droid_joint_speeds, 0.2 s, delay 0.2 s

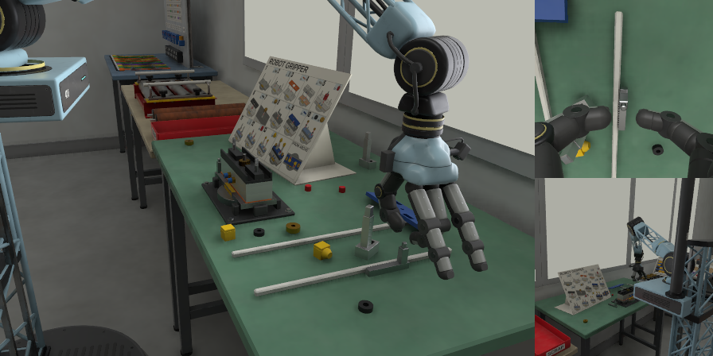R joints 10 63 -36 78 40 53 25, 743 -412 65, -1 0 -100, 15 -99 0, 27, tips 0 -26 158, 30 125 157, 0 24 160, -30 125 157. Torso joints 606. Base. Camera 371 -1009 423, 20 91 -36, 98 -21 1

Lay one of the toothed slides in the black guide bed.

[0.01, 0.03, 0.02, 0.00, 0.01, -0.03, -0.01, 0.82, 0.000, 0.000, 0.000, 0.000, 0.000, 0.000, 0.000, 0.000, 0.000, 0.000, 0.000, 0.000, 0.000, 0.000, 0.000, 0.00]
